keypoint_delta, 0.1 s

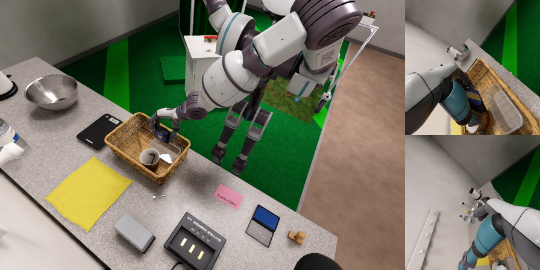R -123 209 782, -48 30 -82, -73 38 56, 119, tips 21 -14 152, 30 130 154, 6 130 155. L -107 718 569, -24 94 -25, 83 6 -56, 66, tips 22 -11 154, 29 -98 154, 5 -96 154. Camera 916, 8 78 62, 99 -10 0

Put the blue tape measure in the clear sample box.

R500500498501500500501500500t500500500 L499514511488499507512501490t500473496i500517497m500510498
